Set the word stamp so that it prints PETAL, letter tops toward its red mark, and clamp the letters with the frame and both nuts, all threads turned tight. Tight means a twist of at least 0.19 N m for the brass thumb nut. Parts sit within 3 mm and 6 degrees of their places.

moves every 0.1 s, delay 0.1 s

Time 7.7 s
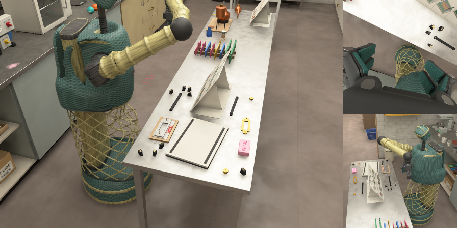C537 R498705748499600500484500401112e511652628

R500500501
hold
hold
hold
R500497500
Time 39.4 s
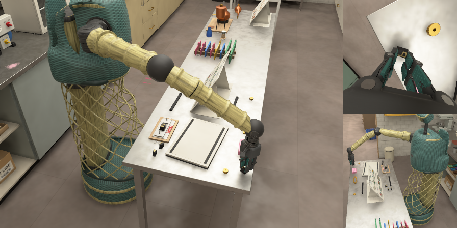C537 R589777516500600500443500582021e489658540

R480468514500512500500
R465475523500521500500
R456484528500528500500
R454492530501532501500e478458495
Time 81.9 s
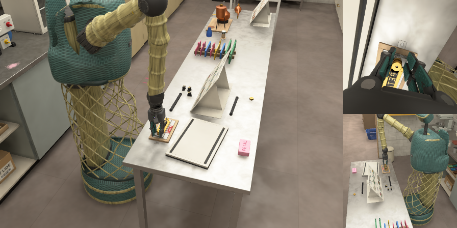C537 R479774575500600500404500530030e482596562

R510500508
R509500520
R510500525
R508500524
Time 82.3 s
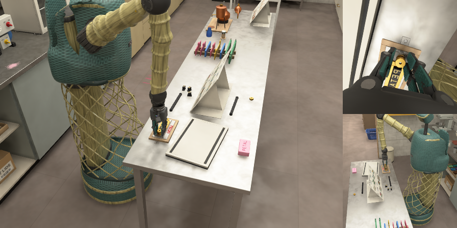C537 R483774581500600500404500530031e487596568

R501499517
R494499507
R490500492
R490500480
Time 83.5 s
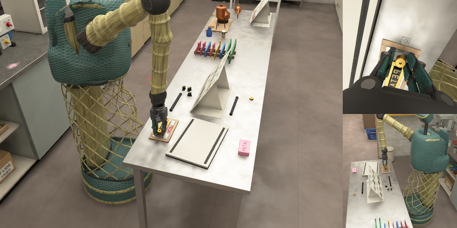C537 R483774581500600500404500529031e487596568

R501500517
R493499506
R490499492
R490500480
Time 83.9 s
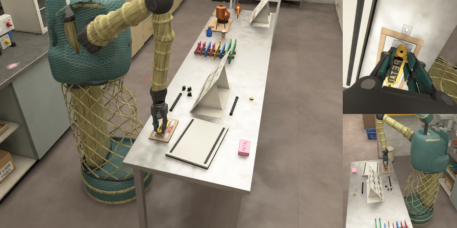C537 R482774584500600500404500529031e487597568

R490500475
R491500476
R498500484
R506499494
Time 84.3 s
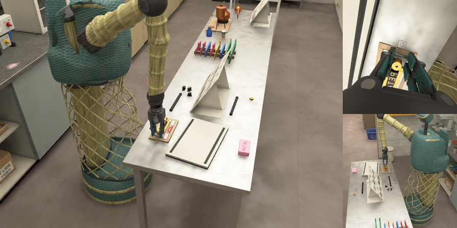C537 R479774575500600500404500529030e482596561

R510499508
R509500521
R509500526
R508500524
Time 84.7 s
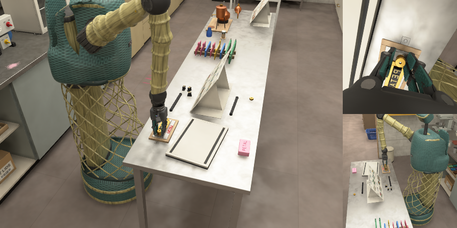C537 R483774581500600500404500529031e487597568

R501499517
R494499507
R490500492
R490500480
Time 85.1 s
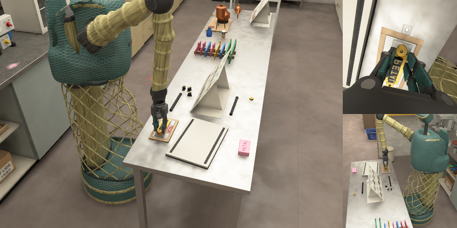C537 R482774585500600499404500529031e488597569

R490500475
R490500476
R493499486
R496499496
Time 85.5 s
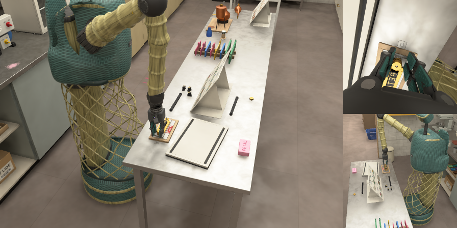C537 R479774575501600500404501529032e482597562

hold
hold
R502500499
R507500499
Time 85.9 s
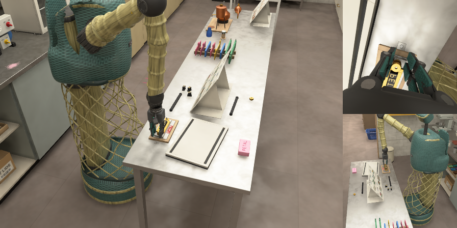C537 R479774575501600500405501530031e481596561

R510499509
R510499520
R510500526
R508500525
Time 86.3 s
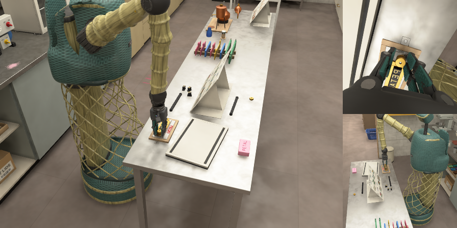C537 R482774579500600500404500530031e485596566

R501500517
R493500506
R489500492
R490500480
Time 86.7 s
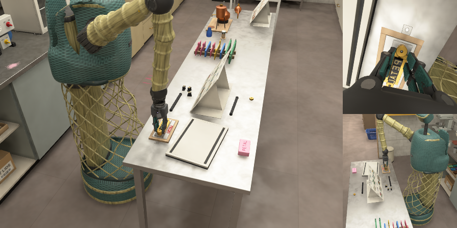C537 R482774585500600499404500529031e488597569

R490500476
R491499476
R498499484
R506499495
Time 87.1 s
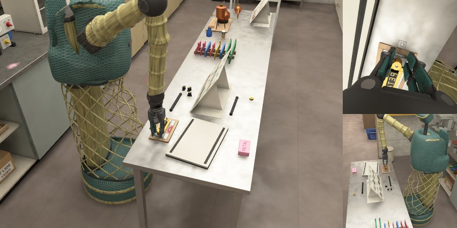C537 R479774575500600500404500529030e482596561

R510499509
R509500520
R509500525
R508500524
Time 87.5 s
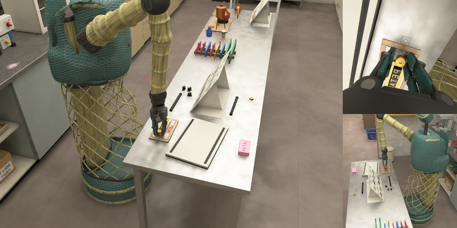C537 R482774580500600500404500530031e485596566

R501500517
R493499507
R490500492
R490500480
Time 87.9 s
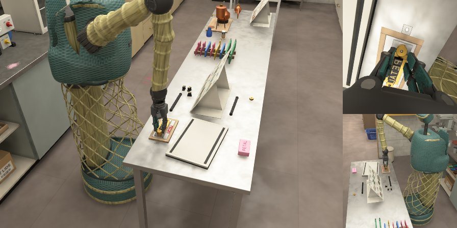C537 R482774585500600499404500529032e488597569

R489500475
R490500475
R498499484
R506499495
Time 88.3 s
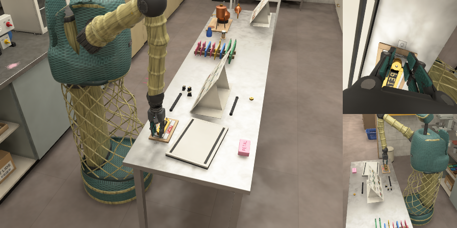C537 R479774574501600500404500530030e481596561

R510499509
R509500520
R510500525
R508500524e515501519
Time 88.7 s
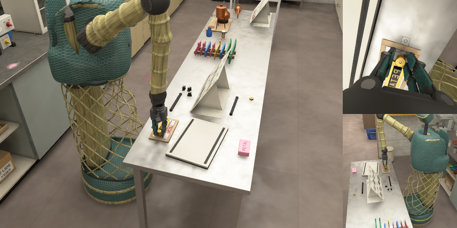C537 R482774580500600500404500530031e485596565

R501500517
R494500508
R489500492
R490500479
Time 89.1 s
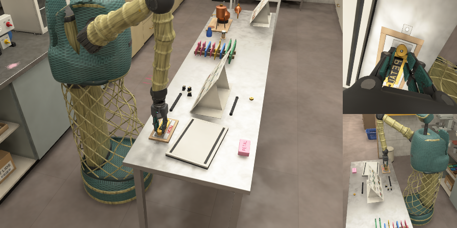C537 R482774584500600499404500529032e487597568

R490500475
R491499476500498501500
R498499485499487501500
R505500495499477501483
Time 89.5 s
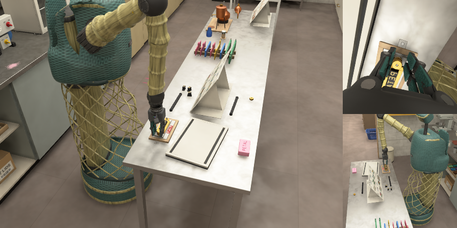C537 R479774575500600500403500525031e482596562

R506500501499480501500
R503500501499490500500
R498500501500509500500
R495500501500525500500
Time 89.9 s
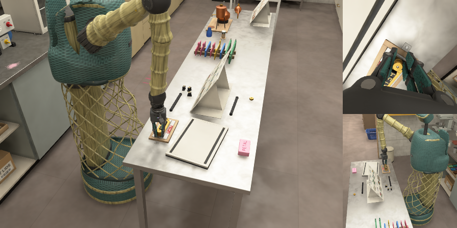C537 R481774575500600500400500509025e485596566

R494500502500532500500
R495500502500532500500
R496500502500520500500
R499499501500507500500
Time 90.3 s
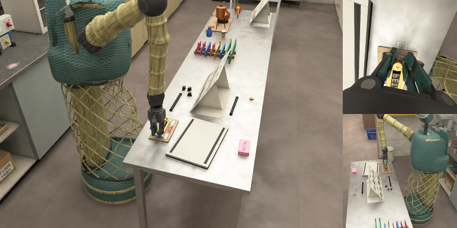C537 R479774575500600499412500547025e481597561

hold
hold
R498499502501511500500
R497499503501522499500
